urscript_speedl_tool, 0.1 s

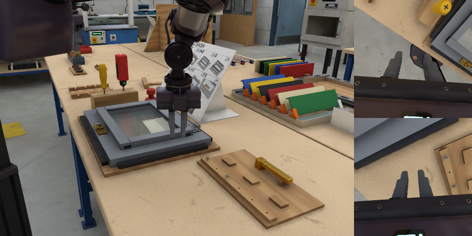R 2 339 743, -1 100 0, 99 1 11, 18. L -402 184 1187, 0 100 0, 81 0 -58, 40. Base. Camera 452, 0 37 93, 100 0 0

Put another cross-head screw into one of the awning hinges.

speedl(in_tool([-0.164, 0.230, 0.029, 0.00, 0.02, 0.31]), a=5) # right
rq_move(214) # right
speedl(in_tool([0.004, 0.000, 0.001, 0.00, 0.00, 0.00]), a=5) # left
rq_move(163) # left
set_base([0.000, 0.000, 0.00])
